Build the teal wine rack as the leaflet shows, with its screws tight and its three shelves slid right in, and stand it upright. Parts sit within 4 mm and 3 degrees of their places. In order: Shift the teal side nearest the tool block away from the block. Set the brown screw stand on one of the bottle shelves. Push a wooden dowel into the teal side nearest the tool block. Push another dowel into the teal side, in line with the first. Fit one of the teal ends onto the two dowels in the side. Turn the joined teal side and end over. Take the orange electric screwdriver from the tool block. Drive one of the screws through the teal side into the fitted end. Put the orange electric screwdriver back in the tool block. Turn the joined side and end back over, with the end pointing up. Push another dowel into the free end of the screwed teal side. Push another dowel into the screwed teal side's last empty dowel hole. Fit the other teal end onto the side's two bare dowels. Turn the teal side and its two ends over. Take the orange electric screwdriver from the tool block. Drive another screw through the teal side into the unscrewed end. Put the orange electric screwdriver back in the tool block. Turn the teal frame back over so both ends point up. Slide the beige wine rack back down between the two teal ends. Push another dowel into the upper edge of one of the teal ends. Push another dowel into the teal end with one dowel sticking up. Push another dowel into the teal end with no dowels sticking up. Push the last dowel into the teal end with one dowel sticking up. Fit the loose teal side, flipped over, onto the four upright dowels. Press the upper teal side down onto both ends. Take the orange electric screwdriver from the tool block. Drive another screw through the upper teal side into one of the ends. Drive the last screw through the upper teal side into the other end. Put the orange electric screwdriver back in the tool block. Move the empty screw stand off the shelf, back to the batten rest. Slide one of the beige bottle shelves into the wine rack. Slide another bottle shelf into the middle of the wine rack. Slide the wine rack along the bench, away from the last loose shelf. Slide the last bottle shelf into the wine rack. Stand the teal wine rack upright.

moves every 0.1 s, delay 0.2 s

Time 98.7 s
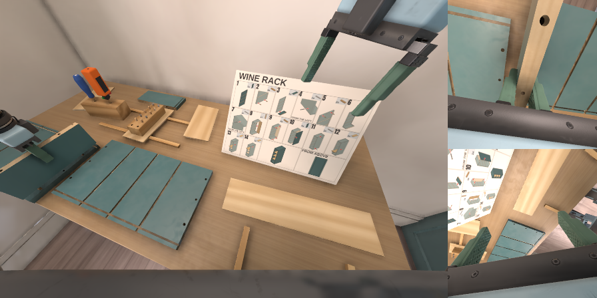C550 R549536309483598494534500406108e615506268 L361597318498600500407498537018e359544242 E500550

L499524500
L498525500
hold
hold
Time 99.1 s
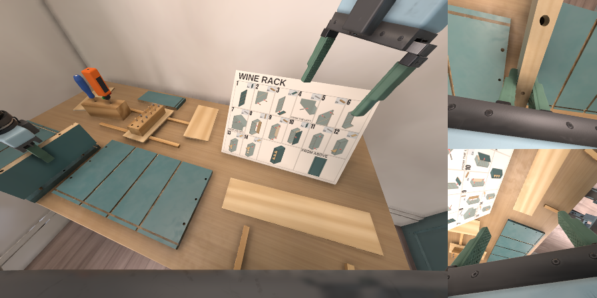C550 R549536309483598494534500406108e615506269 L360597319498600501407497537018e358544242 E500550

L498524499501500498500
L498524497503500497500
L497524497504500496500
L497524496503500496500
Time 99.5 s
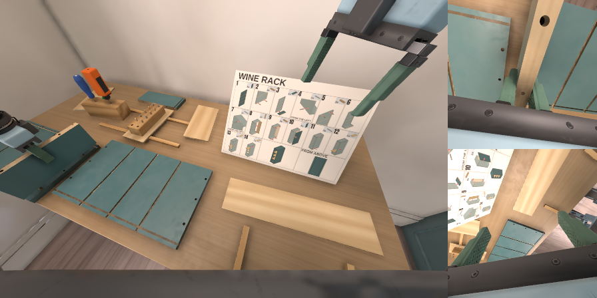C550 R549536309483598494534500406108e615506268 L360597318498600503407497537018e358544240 E500550

L498524497499500498500
L499523500493500501500
L499524502490500502500
L499524502489499502500
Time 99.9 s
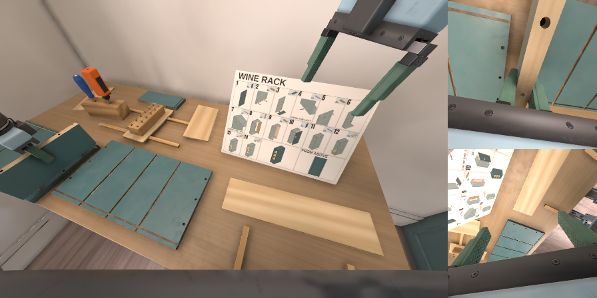C550 R549536309483598494534500406108e615506269 L361597319499600505407497537018e358544240 E500550

L499524502491499502500
L500524502
L499524500497500500500
L498524497502500498500
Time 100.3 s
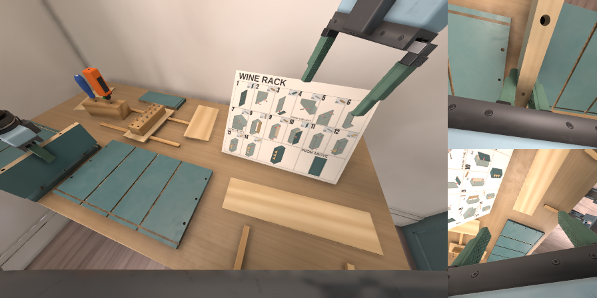C550 R549536309483598494534501406108e615506269 L361597319498600500407498537018e359544243 E500550

L497524496505500497500
L497524495505500496500
L497523495503500496500
L497523495
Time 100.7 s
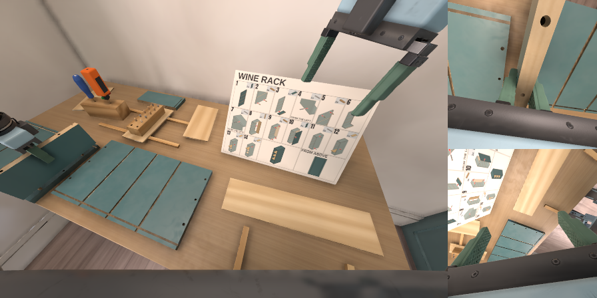C550 R549536309483598494535500406108e615506268 L360597318499600505407497537017e358544239 E500550

L498524497498500498500
L498524499493500500500
L499524500490500502500
L499525501489500503500
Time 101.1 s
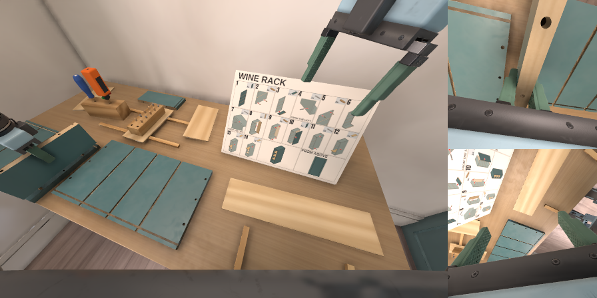C550 R549536309483598494534501406108e615506269 L361598319500600506407498537018e358544240 E500550

L499525501490500502500
hold
L498524498496500501500
L497524496502500499500
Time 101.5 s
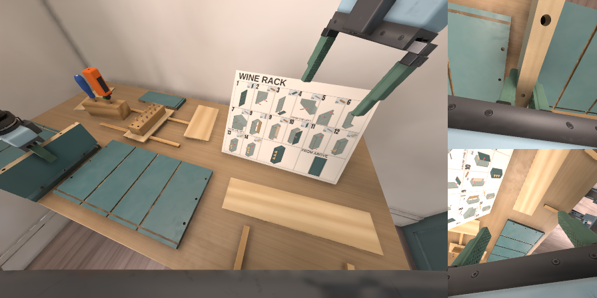C550 R549536309483598494534501406108e615506269 L361598320499600500407499537018e359545243 E500550

L496524495504500497500
L496524494505500496500
L497524495502500497500
L497524497498500499500
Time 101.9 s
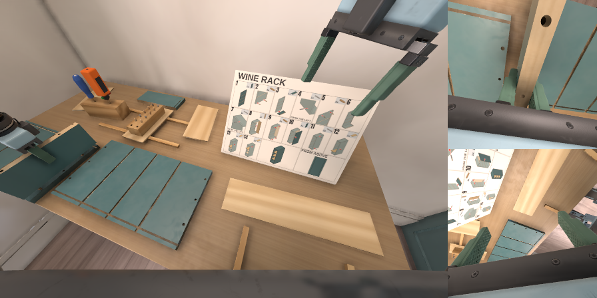C550 R549536309483598494534500406108e615506268 L360598318499600505407498537016e358544239 E500550

L498524500497500500500
L498525500496500500500
L497525500495500500500
hold
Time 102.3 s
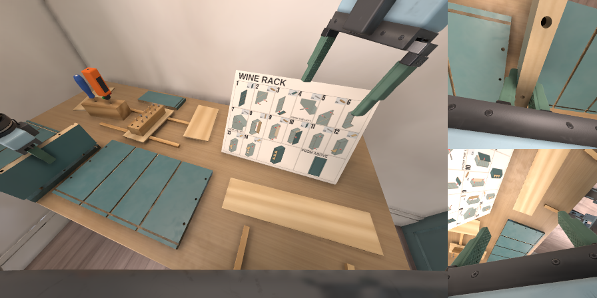C550 R549536309483598494534501406108e615506269 L361598319500600505407498537018e358544240 E500550

hold
hold
L498519499497500501500
L498513498498500500500
L499507498
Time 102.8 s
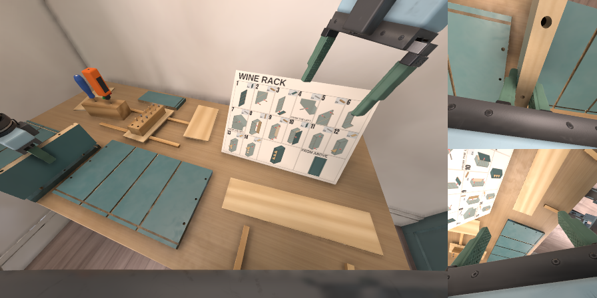C550 R549536309483598494534501406108e615506269 L361598319500600505407498537018e358544240 E500550

L499502498500500500500
L499501498500500500500
hold
hold
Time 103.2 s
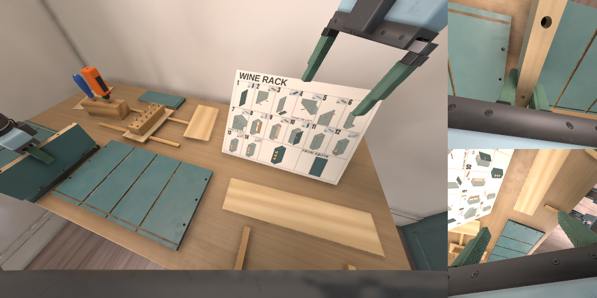C550 R549536309484598494534500406108e616505268 L361598317500600505407498537018e358544237 E500550

hold
L500499499
L500497499
L500497500
hold
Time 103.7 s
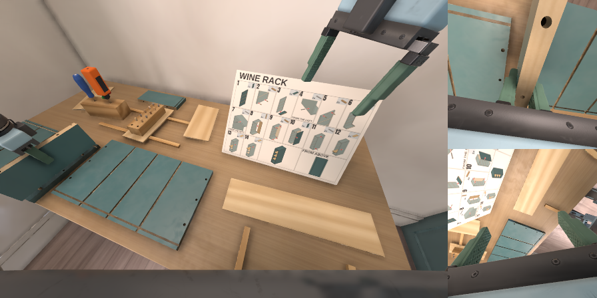C550 R549536309484598494534500406108e616505268 L361598317500600504407499537018e358544237 E500550

hold
hold
L500497500
L500496500
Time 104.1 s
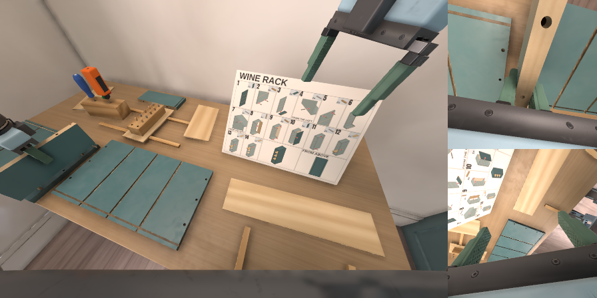C550 R549536309484598494534500406108e616505268 L361597317501600504407499537018e358544237 E500550

L501496500
hold
hold
hold
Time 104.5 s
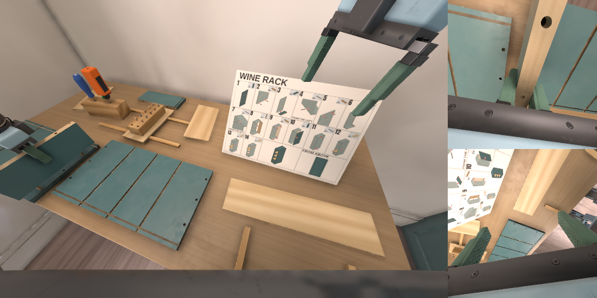C550 R549536309484598494534500406108e616505268 L361596317501600504407499537018e358544237 E500550

L500495500
L500491500
L500489500
L500490500
L500493500
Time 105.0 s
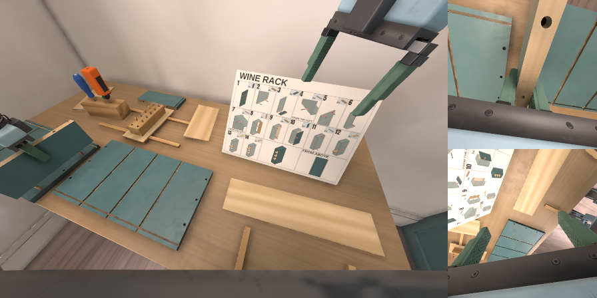C550 R549536309484598494534500406108e616505268 L361593317501600504407499537018e358543238 E500550

hold
hold
L500500500
L500502501499499500500
L500506501498498500500
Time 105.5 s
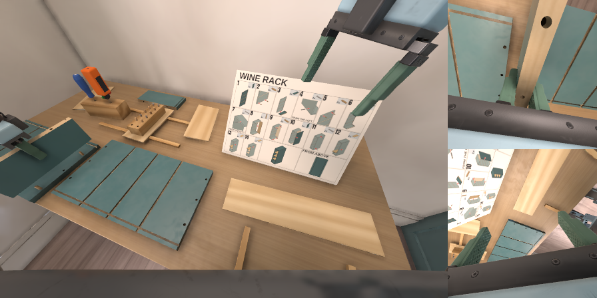C550 R549536309484598494534500406108e616505268 L361592317501600504407499537018e358543238 E500550

L500508502498497500500
L499508502498497501500
L499507501
L500506500499499500500
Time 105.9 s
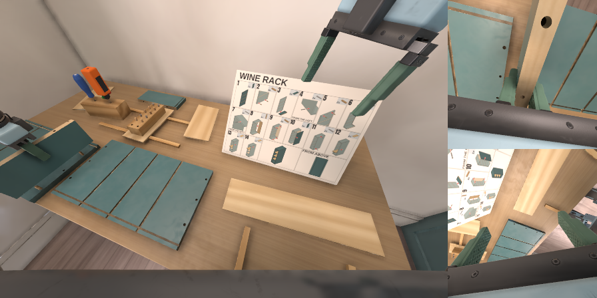C550 R549536309484598494534500406108e616505268 L361595318500600501406499533018e359544240 E500550

L500505500
L500505500
L500505500
L500506500
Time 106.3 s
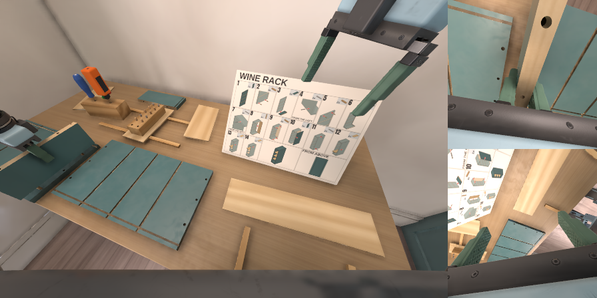C550 R549536309484598494534500406108e616506268 L361597318500600501405500532018e359545240 E500550

hold
hold
L500507500
L500510501
L500512501
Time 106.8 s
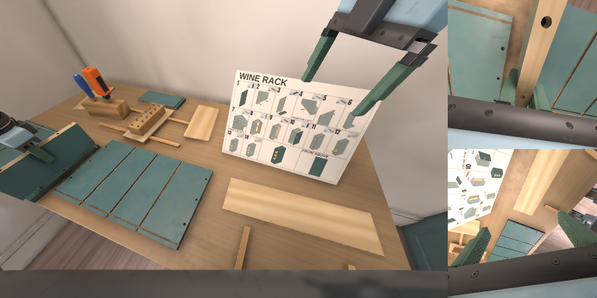C550 R549536309483598494534500406108e616506268 L361598318500600502405500532018e359545240 E500550

L500515500
L500518499
L500521499
L499523499
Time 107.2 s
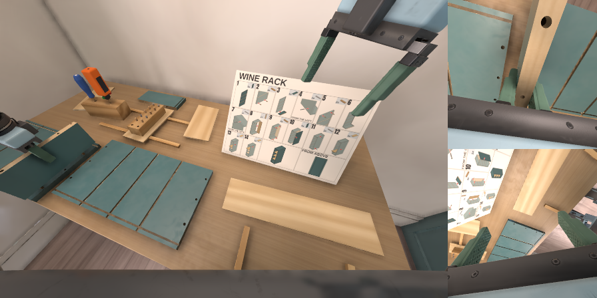C550 R549536309483598494534500406108e615506268 L360598319500600504405499532018e358545240 E500550

L499525499
hold
hold
L499525499497501499500
L498524497500501498500
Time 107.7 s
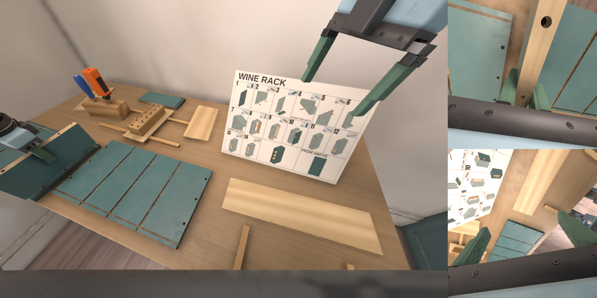C550 R549536309483598494534500406108e615506269 L360598319500600504405498532018e358545240 E500550

L498524496501501498500
hold
L499524498499501498500
L499524501494500500500
L500524502491500501500
